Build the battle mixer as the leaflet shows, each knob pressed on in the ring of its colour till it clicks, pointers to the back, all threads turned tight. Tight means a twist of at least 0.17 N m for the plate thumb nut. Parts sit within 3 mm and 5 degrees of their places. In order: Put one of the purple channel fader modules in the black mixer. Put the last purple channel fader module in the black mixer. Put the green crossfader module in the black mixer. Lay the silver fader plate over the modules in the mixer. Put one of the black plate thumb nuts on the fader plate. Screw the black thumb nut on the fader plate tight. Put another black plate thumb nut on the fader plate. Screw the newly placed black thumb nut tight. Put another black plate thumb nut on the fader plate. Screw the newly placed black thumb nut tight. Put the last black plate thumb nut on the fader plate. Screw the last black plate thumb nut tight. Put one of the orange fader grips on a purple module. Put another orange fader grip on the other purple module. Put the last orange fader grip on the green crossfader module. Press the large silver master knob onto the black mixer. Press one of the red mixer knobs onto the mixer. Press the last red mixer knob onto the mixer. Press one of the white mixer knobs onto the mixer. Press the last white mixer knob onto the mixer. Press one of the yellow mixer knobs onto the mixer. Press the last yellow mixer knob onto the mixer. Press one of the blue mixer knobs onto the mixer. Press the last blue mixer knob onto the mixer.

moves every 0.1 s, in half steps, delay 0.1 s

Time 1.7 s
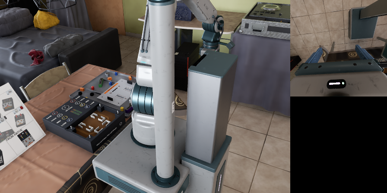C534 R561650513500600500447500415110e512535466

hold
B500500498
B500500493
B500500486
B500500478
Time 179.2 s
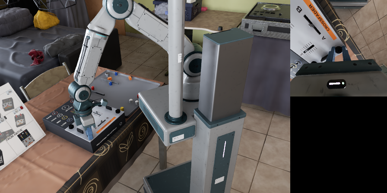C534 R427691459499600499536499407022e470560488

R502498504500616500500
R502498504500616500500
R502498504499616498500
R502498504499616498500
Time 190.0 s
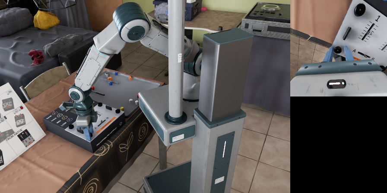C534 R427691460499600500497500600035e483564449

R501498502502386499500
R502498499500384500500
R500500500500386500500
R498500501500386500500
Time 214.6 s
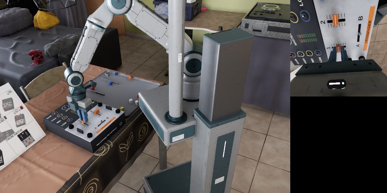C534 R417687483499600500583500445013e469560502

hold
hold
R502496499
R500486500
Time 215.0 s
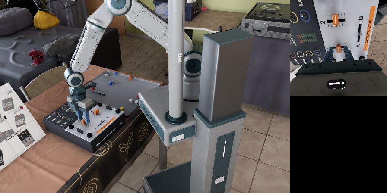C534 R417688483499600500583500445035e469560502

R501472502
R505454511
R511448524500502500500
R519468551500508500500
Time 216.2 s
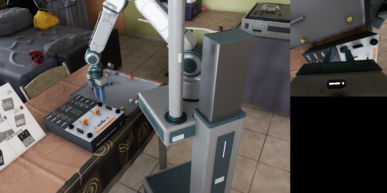C534 R432684525499600500570500429035e482552524

R541522615500518500500
R541520615500516500500
R539520614500516500500
R540522616500518500500
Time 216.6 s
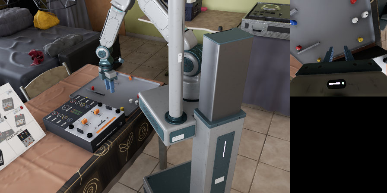C534 R441689550499600500560500420035e487555538

R541522615500518500500
R541522615502516499500
R541522613502516499500
R541522613500518500500
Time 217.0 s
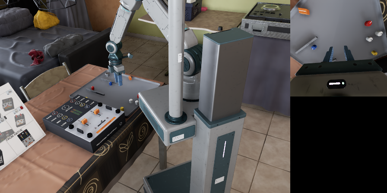C534 R450694575500600500549500413035e493561552

R541520613500516500500
R536518604500514500500
R532516589502514499500e517534536
R522512563502510499500e508524523
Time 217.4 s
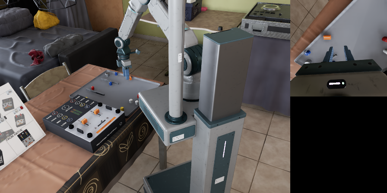C534 R459699602500600499537499407035e501571567

R513506538500506500500e507516515
R506502519
hold
hold
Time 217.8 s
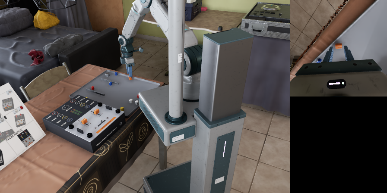C534 R462700610500600499533499406035e502574569

hold
hold
R499510498
R499520498501502502500
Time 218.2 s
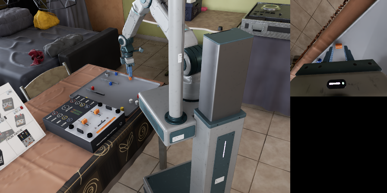C534 R462701609500600500533500406035e501574569

R500524500
R500522500
hold
R500504500
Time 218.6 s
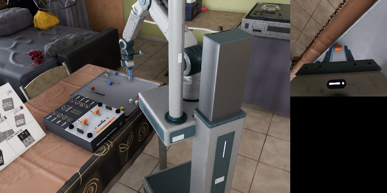C534 R462705609499600500532500405035e500576570

R500500500
hold
R500500500500500500465
hold
hold
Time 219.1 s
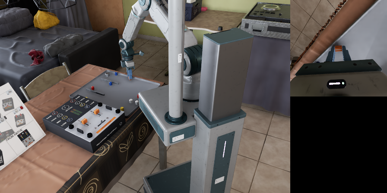C534 R461705609499600500532500405023e500577571

hold
R500496500
R499486498
R499472494
R496462471500496500500
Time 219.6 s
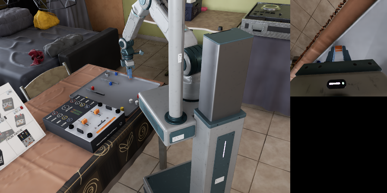C534 R461703609499600500532500405023e501576570

R490456443500492500500
R482462412499488498500
R479472391499484498500
R478478383500482500500
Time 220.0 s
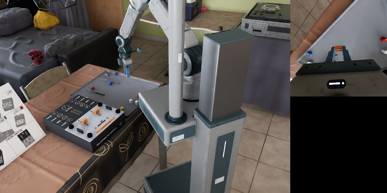C534 R458695594499600500539500408023e500566563

R479476380500482500500
R479476380500482500500
R477478381500482500500
R477478381497482499500
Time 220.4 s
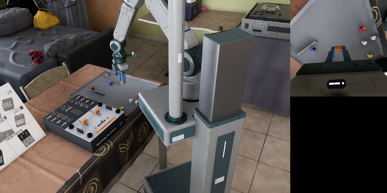C534 R453690568499600501551501414023e495556549

R478476378497482499500
R478476378500482500500
R477478381500482500500
R477478381500482500500
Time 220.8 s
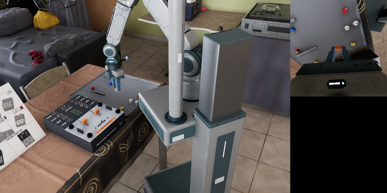C534 R448685542499600501563501422023e492550534

R479480380499482498500
R478484378500482500500
R476490379498482501500
R476496379498482501500
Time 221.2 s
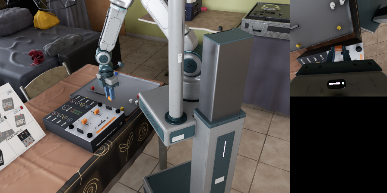C534 R443681515500600501573501431023e489546519

R477502381500482500500
R481504390500484500500
R481504405500486500500
R487504433498490501500
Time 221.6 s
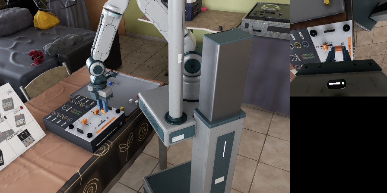C534 R438681490500600501581501441023e484547506

R492502458498492501500e491504475
R498500481
R500500496
hold
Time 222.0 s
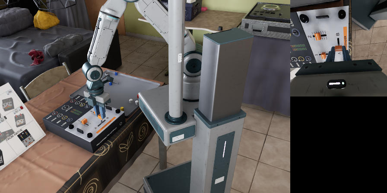C534 R437682482499600500584501445023e481548500

hold
hold
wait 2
R500508500
R500516500
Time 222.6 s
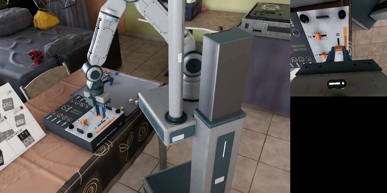C534 R437682482499600500584501445023e481548500

R497520499
R497518499
R500516500
R501516502
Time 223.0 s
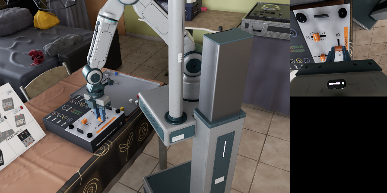C534 R437686482499600500584500445023e478551500

hold
R500502500
hold
hold
